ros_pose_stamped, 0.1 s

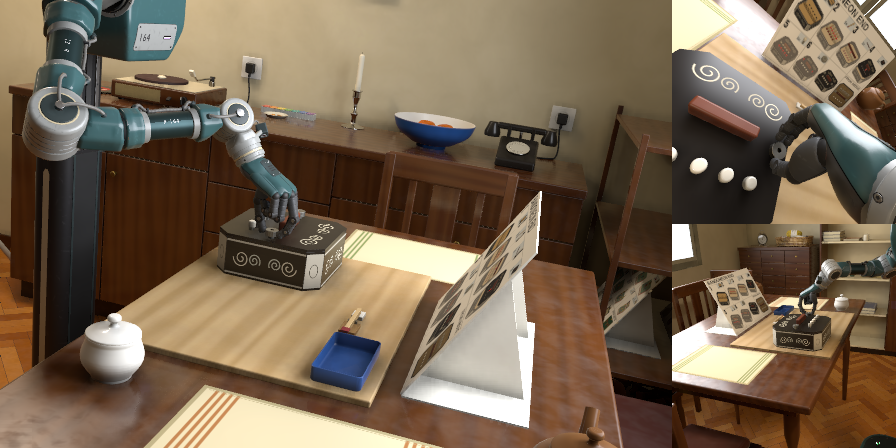R 489 -90 878, 0 0 -100, 100 5 0, 26, tips 15 26 125, 24 66 126, 6 67 126, -10 40 66, -22 39 60. Base. Camera 1134 -1366 1321, -36 89 -28, 90 41 13
pose: {position: {x: 0.4893, y: -0.0903, z: 0.8780}, orientation: {x: 0.688, y: 0.726, z: 0.001, w: 0.001}}
gripper: {position: 0.0257}
thumb: {thumb_x: 0.0152, thumb_y: 0.0259, thumb_z: 0.1245}
index: {index_x: 0.0235, index_y: 0.0665, index_z: 0.1255}
middle: {middle_x: 0.0062, middle_y: 0.0666, middle_z: 0.1256}
ring: {ring_x: -0.0095, ring_y: 0.0400, ring_z: 0.0659}
little: {little_x: -0.0217, little_y: 0.0389, little_z: 0.0596}
base: {forward: 0.0000, left: 0.0000, turn_left: 0.000}

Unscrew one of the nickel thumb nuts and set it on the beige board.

pose: {position: {x: 0.4886, y: -0.0896, z: 0.8766}, orientation: {x: 0.829, y: 0.560, z: -0.001, w: 0.007}}
gripper: {position: 0.0202}
thumb: {thumb_x: 0.0152, thumb_y: 0.0249, thumb_z: 0.1245}
index: {index_x: 0.0235, index_y: 0.0615, index_z: 0.1255}
middle: {middle_x: 0.0061, middle_y: 0.0606, middle_z: 0.1256}
ring: {ring_x: -0.0096, ring_y: 0.0401, ring_z: 0.0660}
little: {little_x: -0.0216, little_y: 0.0388, little_z: 0.0595}
base: {forward: -0.0001, left: -0.0001, turn_left: 0.000}
